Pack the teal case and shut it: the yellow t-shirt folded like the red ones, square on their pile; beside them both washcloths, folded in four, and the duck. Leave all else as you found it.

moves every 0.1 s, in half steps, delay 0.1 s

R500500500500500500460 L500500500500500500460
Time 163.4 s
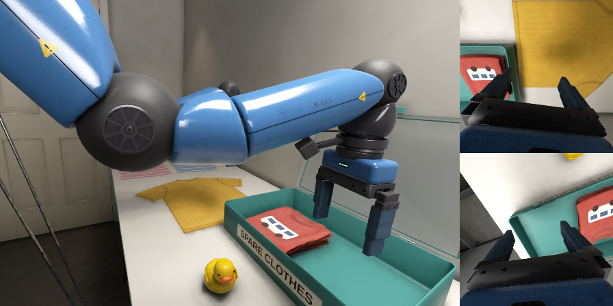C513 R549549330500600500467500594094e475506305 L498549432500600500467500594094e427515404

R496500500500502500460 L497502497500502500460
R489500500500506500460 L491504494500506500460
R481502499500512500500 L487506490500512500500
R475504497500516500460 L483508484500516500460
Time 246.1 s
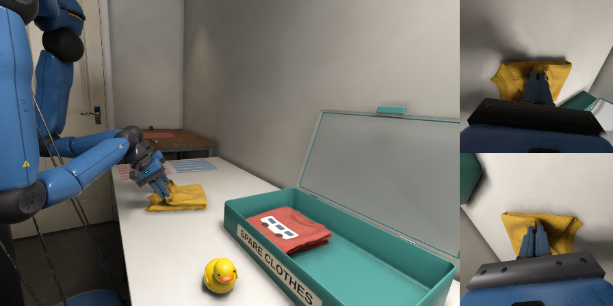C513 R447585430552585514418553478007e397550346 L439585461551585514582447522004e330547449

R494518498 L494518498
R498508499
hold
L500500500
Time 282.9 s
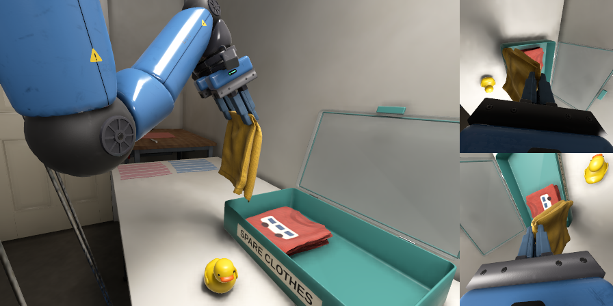C513 R513509375550585517420553472008e460509309 L502509406550585517580447527008e411511385

B503483502
B502492501
hold
hold
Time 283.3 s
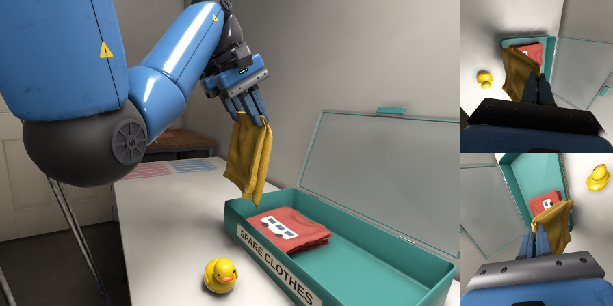C513 R517509371550585518420553472008e466509303 L506509401550585518580447528008e416511379

hold
hold
hold
hold
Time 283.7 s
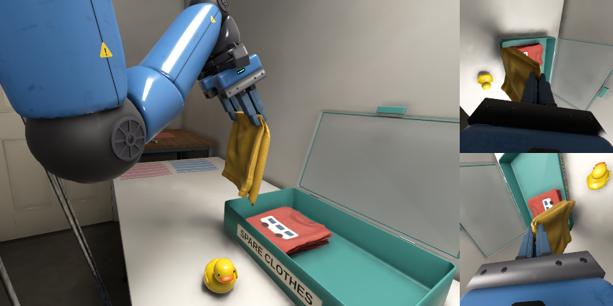C513 R516509372550585517420553472008e465509303 L505509402550585517580447528008e416511379

hold
hold
hold
hold
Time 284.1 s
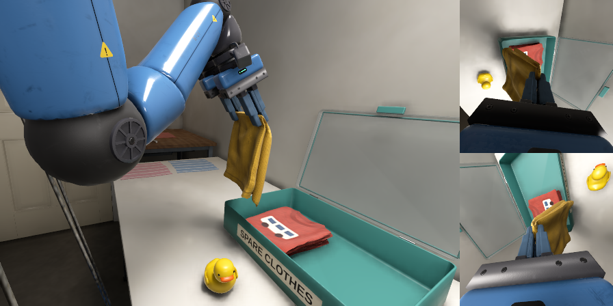C513 R517509372550585517420553472008e466509303 L506509402550585517580447528008e416511379

hold
hold
hold
hold
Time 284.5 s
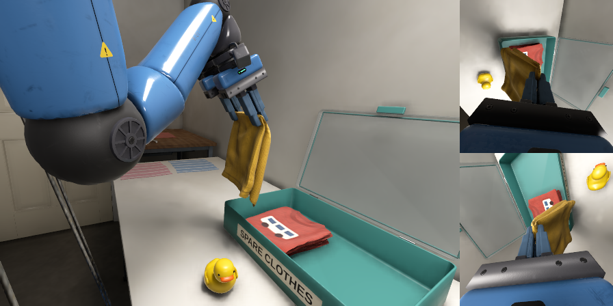C513 R517509372550585517420553472008e466509303 L505509402550585517580447528008e416511379

hold
hold
hold
hold
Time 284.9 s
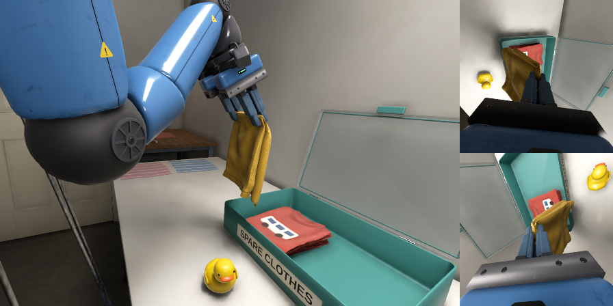C513 R517509372550585517420553472008e466509303 L505509402550585517580447528008e416511379

hold
hold
R506500502 L506500502
R514500503500498500500 L512500503500498500500
R521498506 L519500506
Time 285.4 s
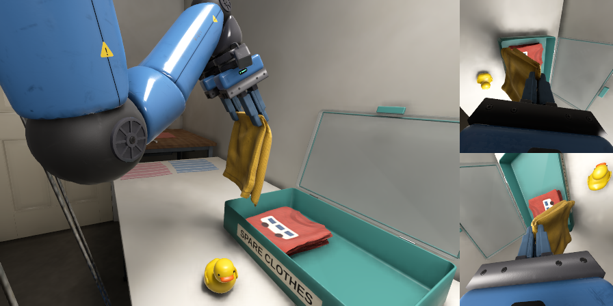C513 R518509372550585518420553472008e466509303 L506509402550585517580447528008e417511379

R527500509500498500500 L525500508500498500500
R533500509500496500500 L531500508500496500500
R539502511500496500500 L537500510500494500500
R545502512500496500500 L542500513
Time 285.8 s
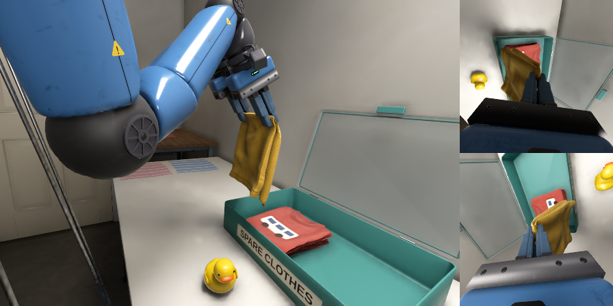C513 R524509374550585518421553470008e468508305 L512509404549585519580448530008e422510380

R549502513500494500500 L546504514500496500500
R552502516500494500500 L548506515500494500500
R553504519500494500500 L550504516500494500500
R553506519500494500500 L550504516500494500500
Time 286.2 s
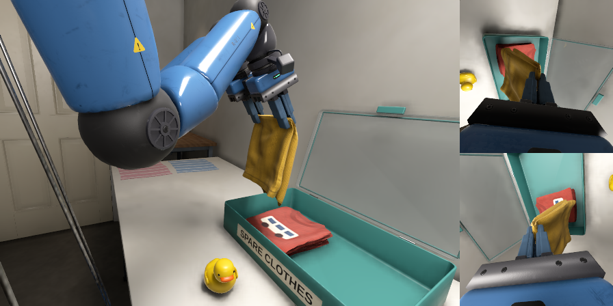C513 R535510377548585520422552466008e473507309 L523510407548585520579448533008e430508382

R553506519500494500500 L549506518500492500500
R553506519500494500500 L549508518500494500500
R550508520500496500500 L546508519500494500500
R550508520500496500500 L546508521500494500500
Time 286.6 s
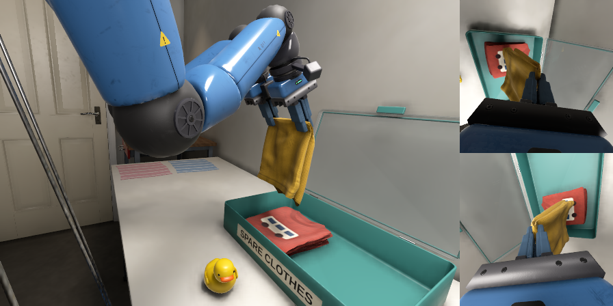C513 R547512382547586522423552463008e479504313 L534512411546586522578449537008e439505383

R549508522500494500500 L546508521500496500500
R547508521 L546510521499496497500
R547510523500498500500 L543512522
R549514524500496500500 L543514522500498500500
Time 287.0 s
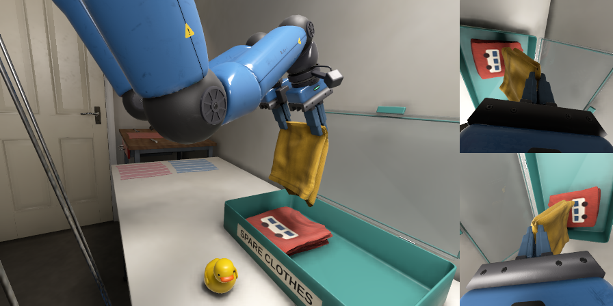C513 R558514387546586523424551461008e486501317 L544515415546586523576449540008e447501386

R547516523 L543516522
R547520523500498500500 L543518522500496500500
R547522523 L541520521
R545522522500498500500 L541522521500498500500
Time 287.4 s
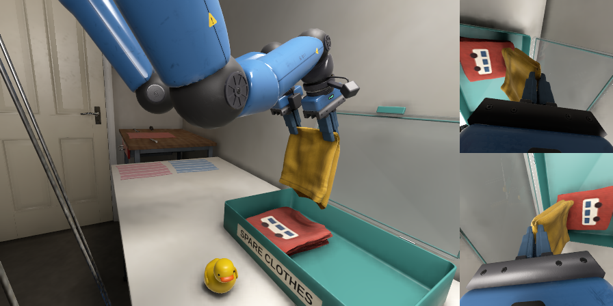C513 R569519392545586524424551459008e492496321 L554519420545586524576449541008e454497388

R541520521500496500500 L539522520500498500500
R536520519 L534520518500498500500
R532518517500498500500 L528518516500498500500
R526514515 L523514513
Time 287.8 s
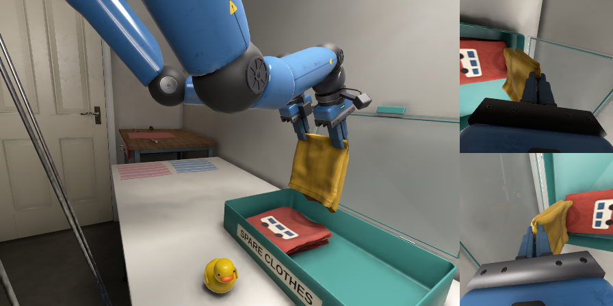C513 R578524397544586524425550457008e498491325 L562524424544587525576450542008e460492390

R521512513 L520512510500498500500
R516510509500498500500 L514510508
R510506506 L510506506
R506504502 L505502504
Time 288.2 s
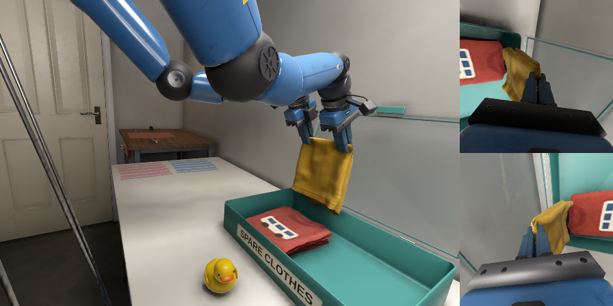C513 R583527399543587524425550456008e502487328 L566527427543587525575450543008e464488392

hold
hold
hold
hold
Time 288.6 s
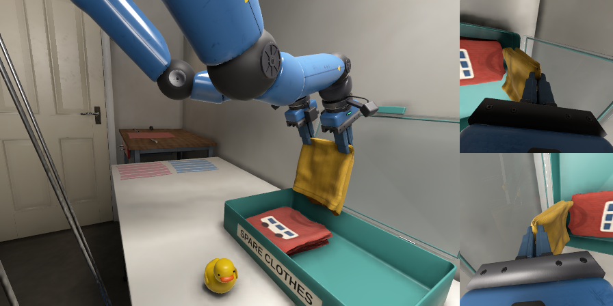C513 R583527399544587525425550456008e502486328 L567527427543587525575450543008e465487392

hold
hold
hold
hold
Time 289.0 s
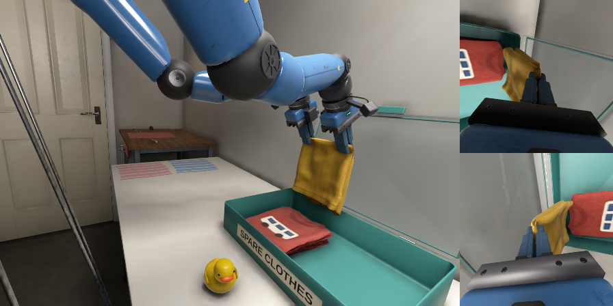C513 R583527399544587525425550456008e502486328 L567527427543587525575450543008e465487392

hold
hold
hold
R502506501 L502506501
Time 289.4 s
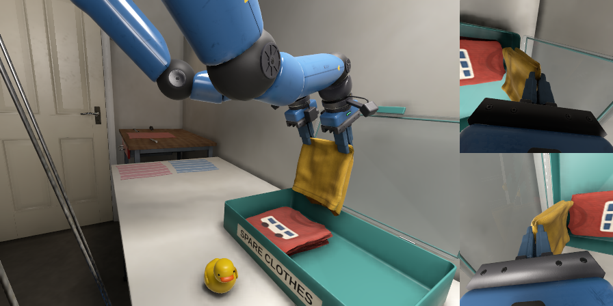C513 R583527399544587525425550456008e502486328 L567527427543587525575450543008e465487392

R502514501 L504516501
R504522501 L504524501
R506530502 L504530500
R506534500502500501500 L506534500
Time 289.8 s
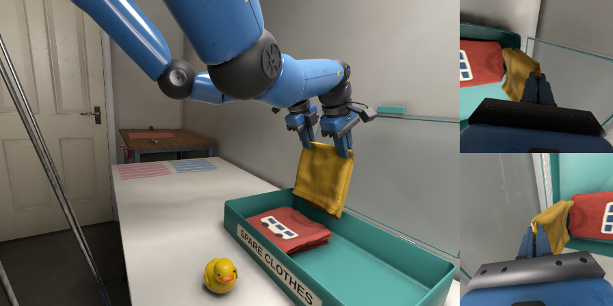C513 R584531400543587524425550456008e502486328 L568531427543587525575450543008e465487392

R504534500 L506534500
R503532499 L502532501
R503530499 L500530500
R503526499 L500528500500498500500
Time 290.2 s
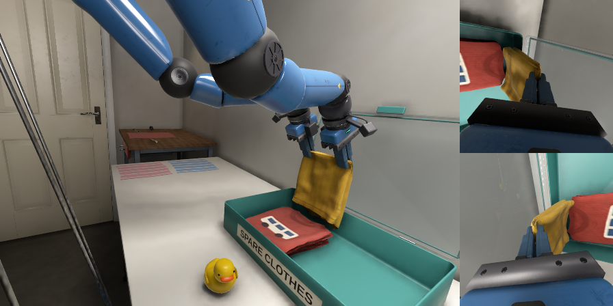C513 R585539400543587525425550457008e503486328 L569539428543587525575450543008e466486392

R500524500 L501526498
R496522499 L499522497
R493520495 L495520496
R485518490 L484516491
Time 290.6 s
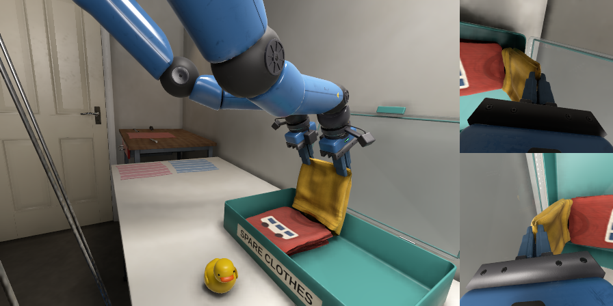C513 R585544400543587525425550457008e503485328 L569545427543587525575450543008e467486392

R474514485 L474514485
R468508483 L469510481
R468504483 L469504481
R470502484 L468502483
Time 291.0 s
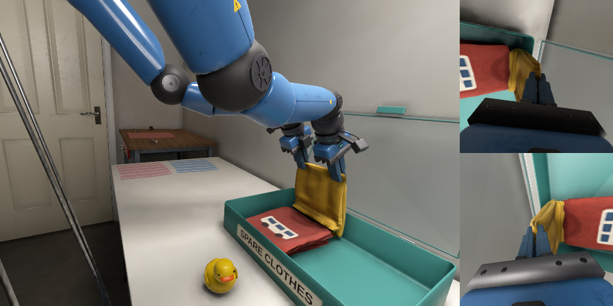C513 R579547396543587525425550457008e499490325 L564547424543587525575450544008e462491390

R471502482 L470502484
R473502482 L473502482
R473502482 L473502482
R474504485 L472504484
